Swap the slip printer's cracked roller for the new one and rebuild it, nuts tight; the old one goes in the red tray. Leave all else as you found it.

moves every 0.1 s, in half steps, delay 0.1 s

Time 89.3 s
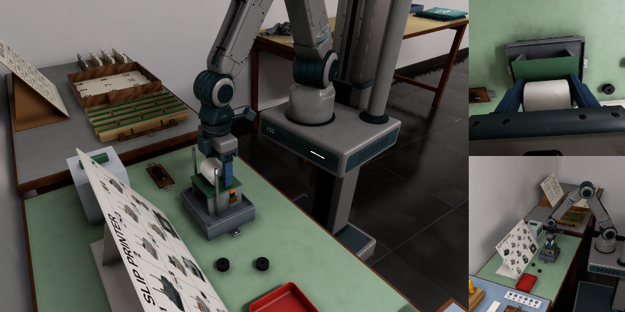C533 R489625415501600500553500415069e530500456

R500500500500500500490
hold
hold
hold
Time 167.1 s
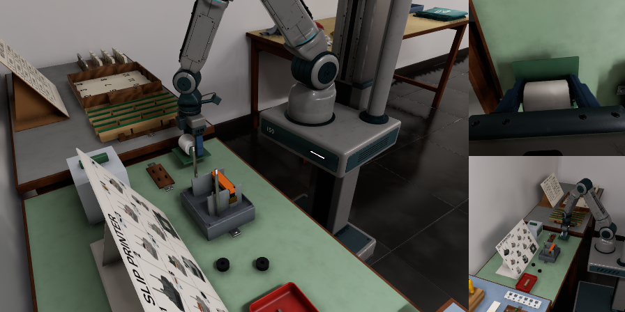C533 R465638473500600500553500415069e508505473

R524396446
R526404434
R528410428
R531416421
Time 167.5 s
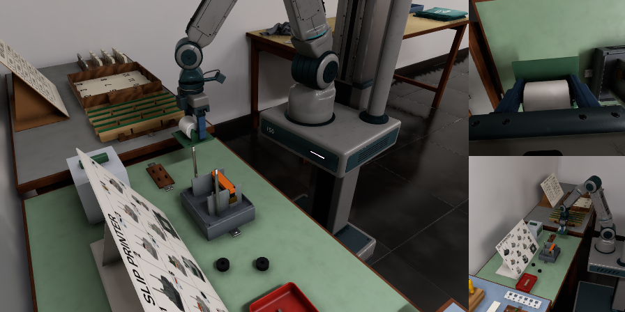C533 R470617462500600500553500415069e527495473

R535420416
R535426412
R537432408
R537440405499498498500
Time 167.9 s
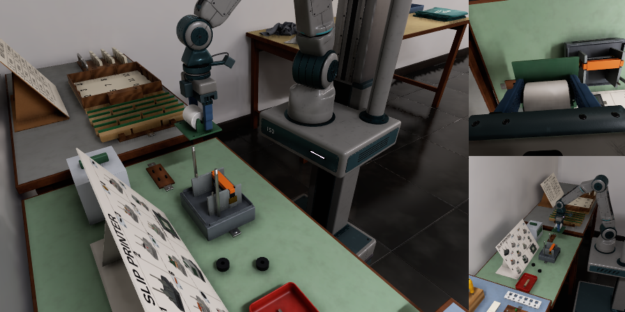C533 R477601445500600501553501415069e540490476

R539448404
R541466400
R539492401
R531536421
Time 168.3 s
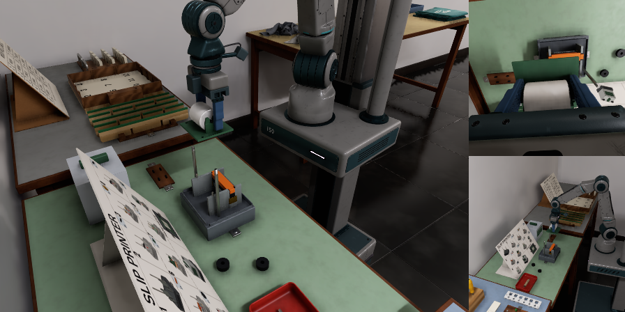C533 R485592425500600501553500415069e544490475

R520574448
R509596474
R503598491
R500590500
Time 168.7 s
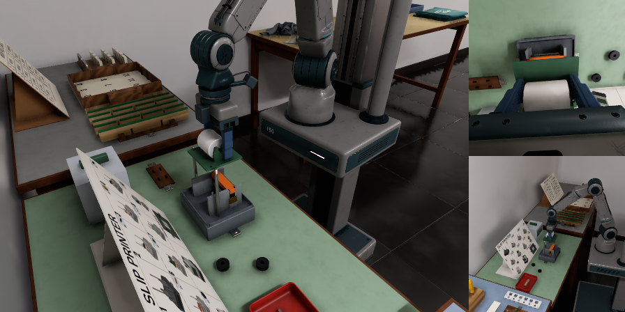C533 R489607415500600501554500416069e540493464

R499574503
R498544501
hold
hold
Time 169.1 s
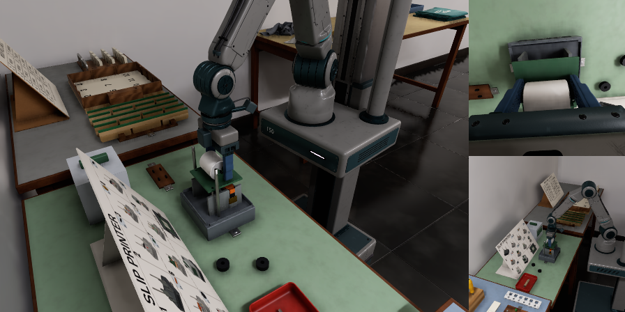C533 R489620415500600500553500415069e534498457

hold
hold
R501504502
R501510502
R500514500
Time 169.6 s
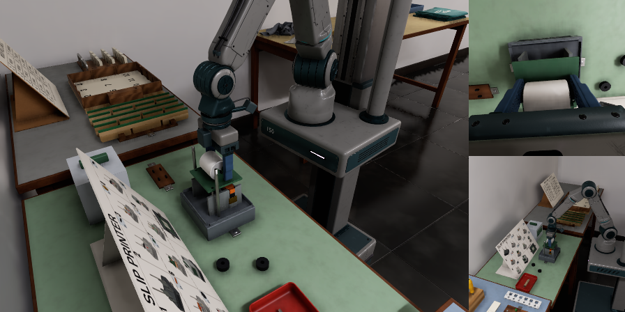C533 R489620415500600500553500415069e534498456

R498514501
R498516501
R500516500
R500512500
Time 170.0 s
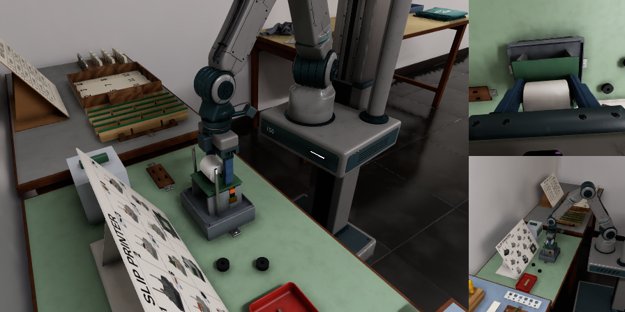C533 R489624416500600500553500415069e533499455

hold
hold
R500502500499500498525
hold
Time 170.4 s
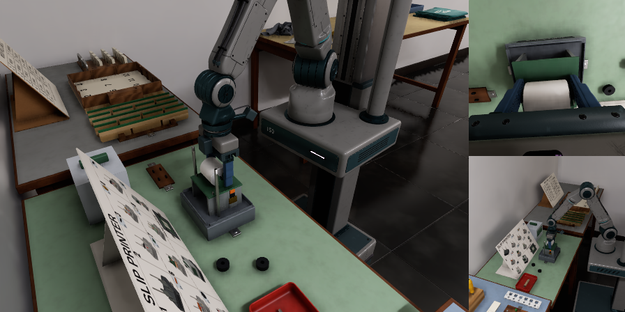C533 R489625416500600500554500416069e532500454

R500500500500500500500
hold
hold
hold
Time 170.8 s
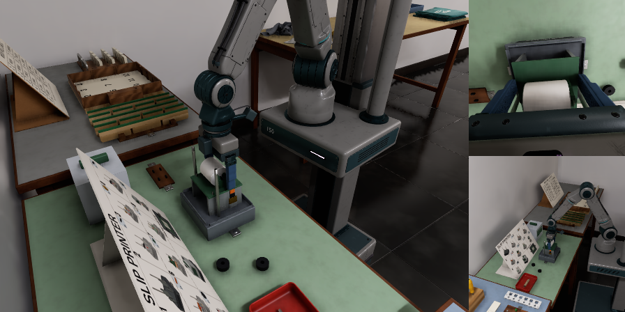C533 R489625415500600500554500416094e532500454

R498466501
R494430502500500500497
R485400503
R476394504500500500496
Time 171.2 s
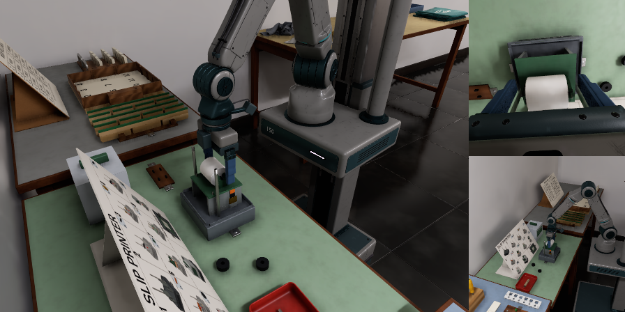C533 R488619415500600500554500416091e535497457

R457398505
R441408509500500500492
R417430513
R402452513500500500492
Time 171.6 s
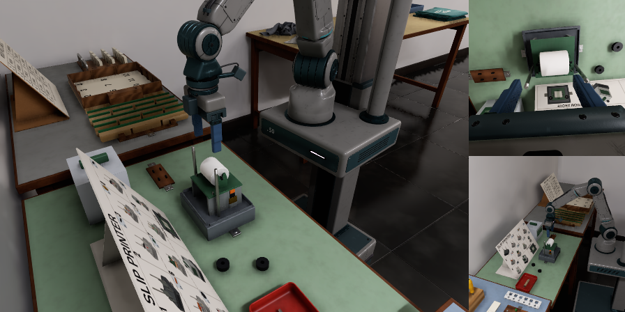C533 R481598417500600500554500416079e538493466

R391478513
R386498514500500500493e439534464
R386516514
R388526513500500500492
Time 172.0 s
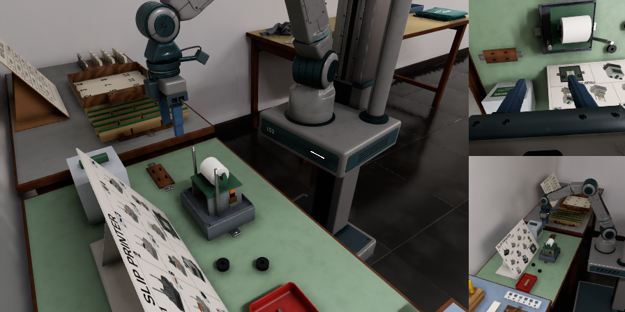C533 R460592419500600500553500415064e528498462

R389532514
R390536516501500502493
R392538515
R394538514499500503492
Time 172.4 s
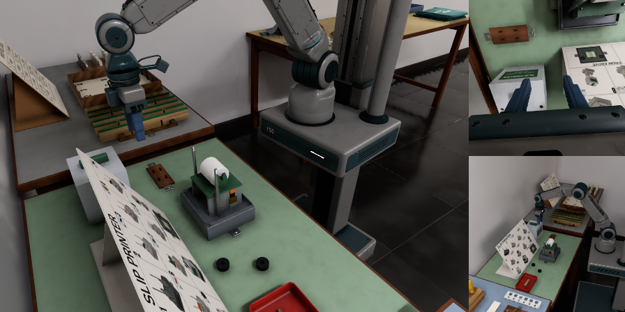C533 R437598422501600500553500415049e512509456

R394540514
R398542513498500501497
R413542510
R435538508
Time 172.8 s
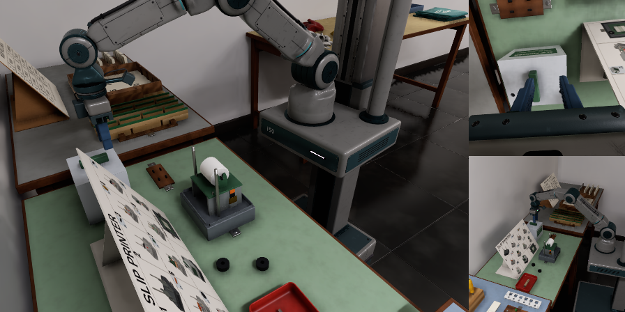C533 R416606425501600500553500415038e495524454

R465524505
hold
hold
hold
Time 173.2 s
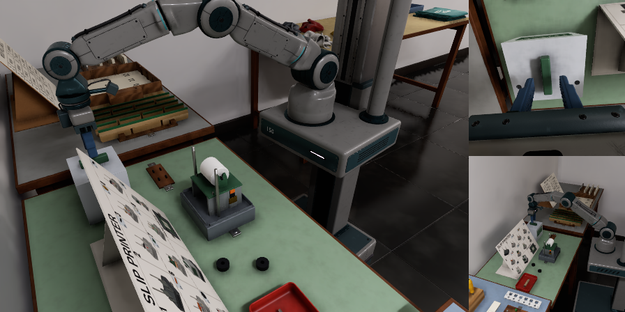C533 R407612426500600500553499415038e488533454

hold
R499516498
R497532499
R497544499
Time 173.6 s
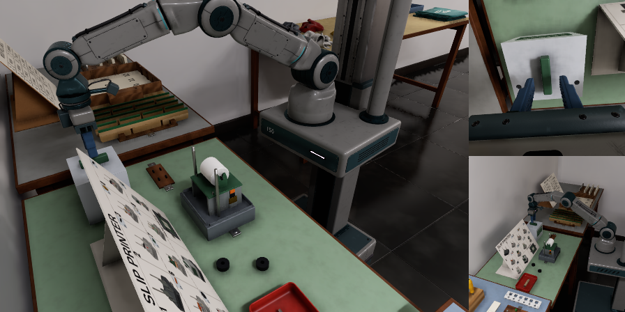C533 R407612426500600500553500415038e488533454

R500540500
R503524501
hold
R500500500
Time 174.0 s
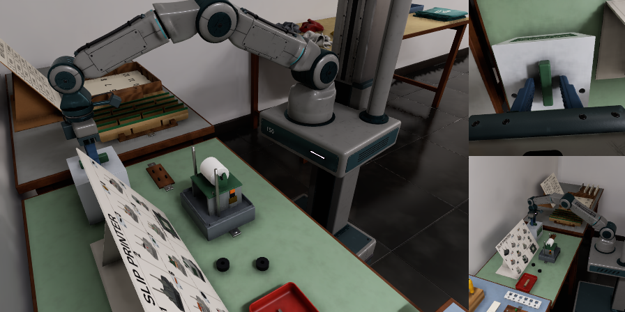C533 R407620426500600500553500415038e487536454

hold
R500500500500500500462
hold
hold
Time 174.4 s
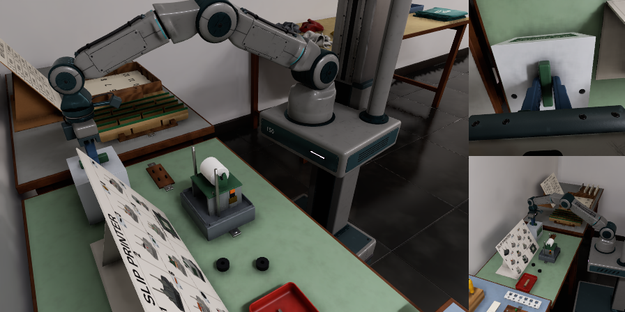C533 R407620426500600500553500415015e487536454

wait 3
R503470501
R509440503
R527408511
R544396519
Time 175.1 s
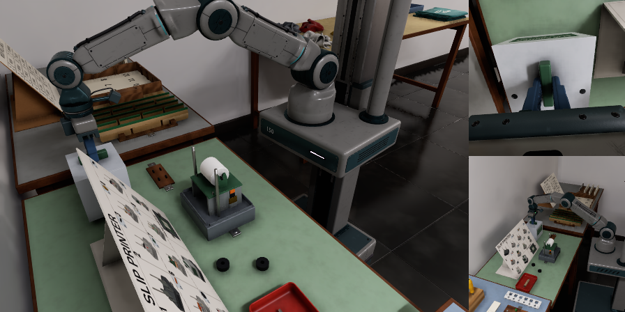C533 R407615426500600500553500415016e488533454

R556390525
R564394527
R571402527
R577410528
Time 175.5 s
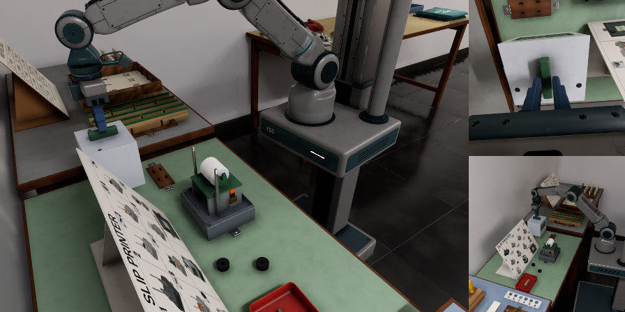C533 R417594430499600499553500415017e500517459

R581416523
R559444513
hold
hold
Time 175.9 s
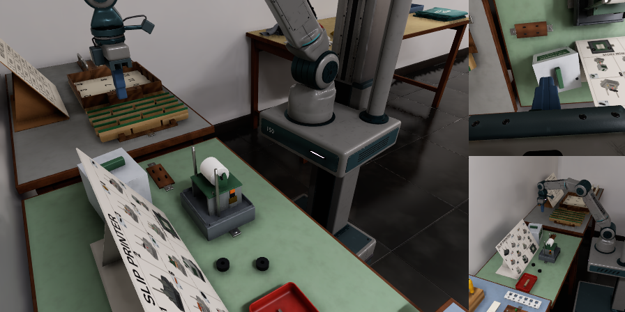C533 R432577435499600499553500416000e514503465

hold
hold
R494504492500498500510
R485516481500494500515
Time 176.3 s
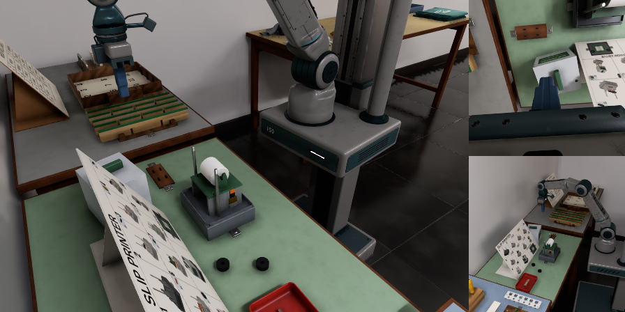C533 R432577435500600500553500416000e514503465

R476542468500490500500
R469566458500486500510
R466584453500484500500
R465588451500484500509
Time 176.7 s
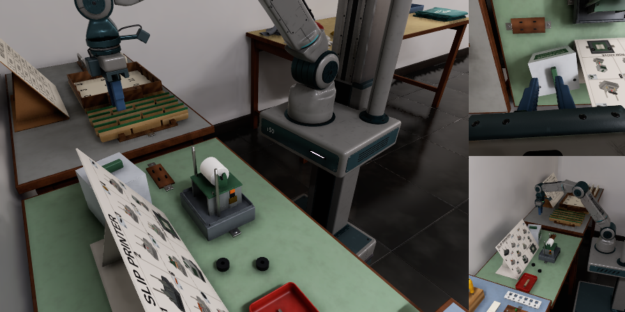C533 R428585429500600500559500419025e509508461

R467590455500486500500
R469590458501486502504
R476578468501490502500
R484560477498492501500
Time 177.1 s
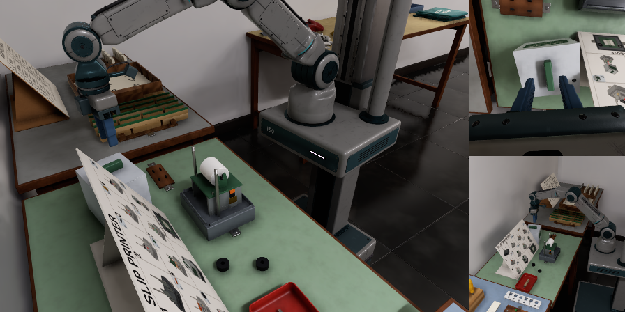C533 R422603420501600500567500426038e499520454

R492534491
hold
R500500500
hold
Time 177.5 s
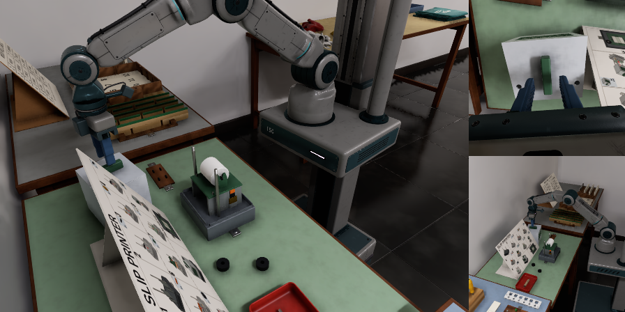C533 R419611417500600500569500428038e496525452

hold
R500516500500502500500
R500532500
R499542498
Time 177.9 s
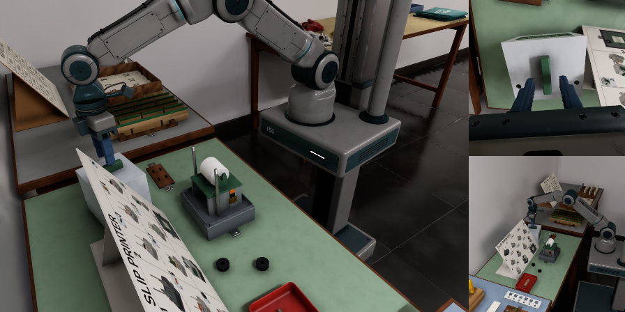C533 R419612417500600500569500428038e496525452

R497538499
R498524501
R500510500
hold
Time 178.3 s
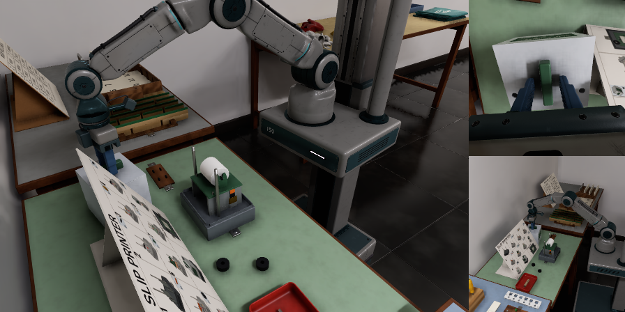C533 R419620417500600500569500427038e494528451

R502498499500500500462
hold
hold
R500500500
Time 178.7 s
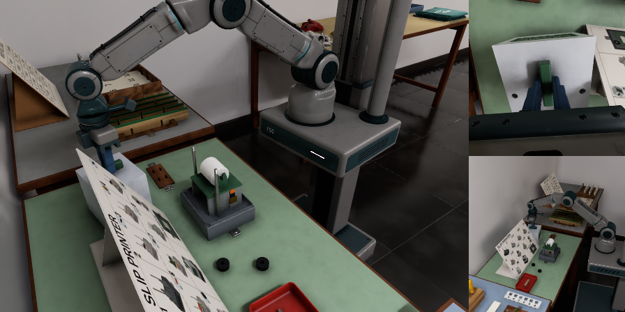C533 R419620417500600500569500427015e494528451

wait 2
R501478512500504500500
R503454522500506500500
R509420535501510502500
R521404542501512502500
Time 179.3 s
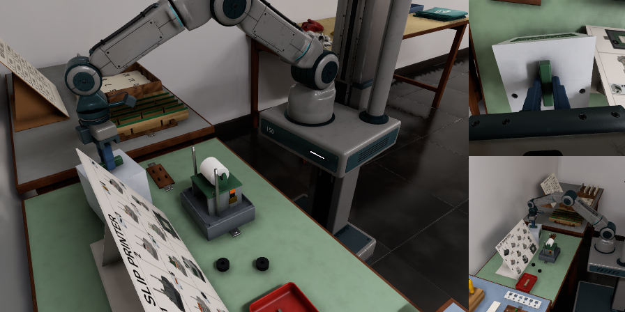C533 R419616419500600500567500426016e495526452

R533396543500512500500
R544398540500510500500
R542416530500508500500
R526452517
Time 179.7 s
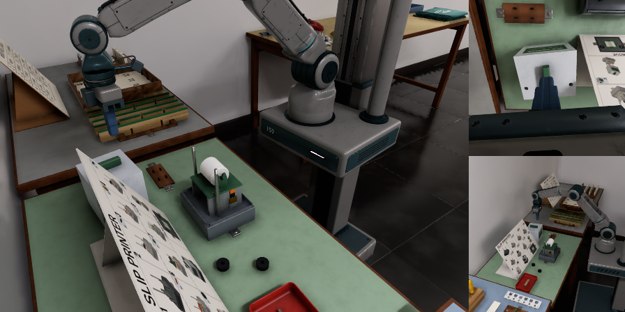C533 R425596427500600499561500421000e504513459

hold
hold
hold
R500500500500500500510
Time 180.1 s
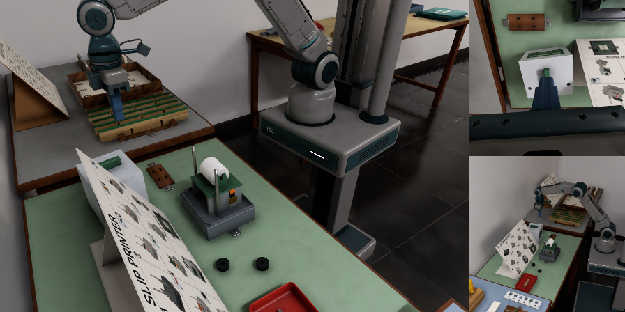C533 R428590429499600499560500420000e508509461

R495500496500500500508
R486506490500498500511
R473530482
R462558475500496500514
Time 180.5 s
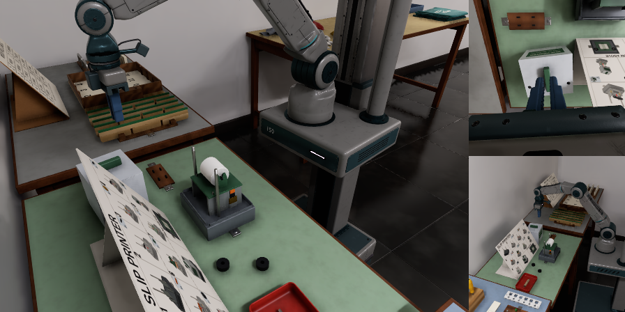C533 R427590428499600499560500420020e507510460

R457578471
R459580472500496500504
R471570479
R481556486500498500500
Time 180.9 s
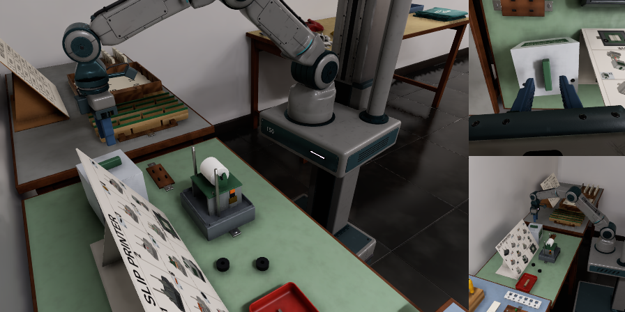C533 R420604423500600500562500421038e498520455

R491532494
hold
hold
hold
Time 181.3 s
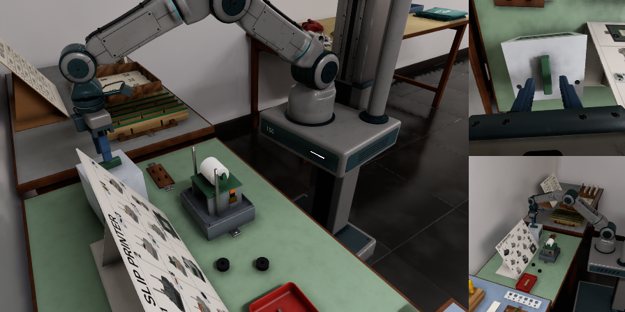C533 R417612421500600500562500422038e494526454

hold
R500516500
R500532500
R500544500
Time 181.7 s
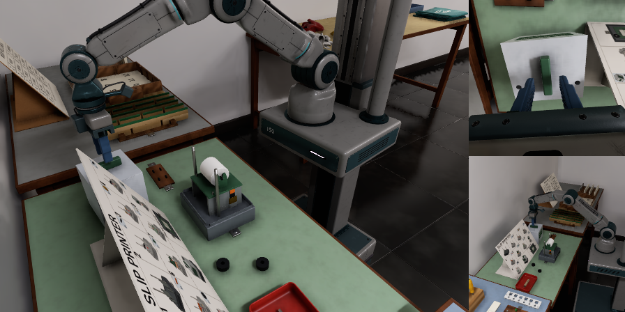C533 R417613421500600500562500422038e494526454

R498538501
R500524500
hold
hold
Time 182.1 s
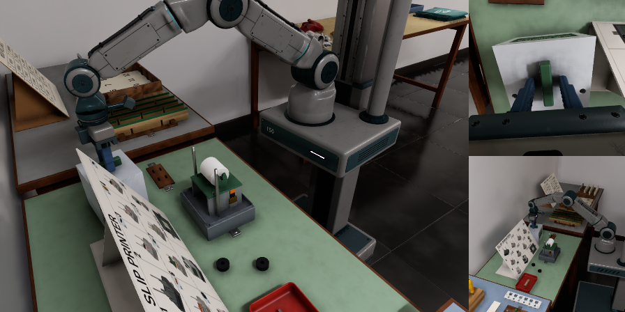C533 R417620421500600500562500422038e493528453

R500500500500500500462
hold
hold
hold
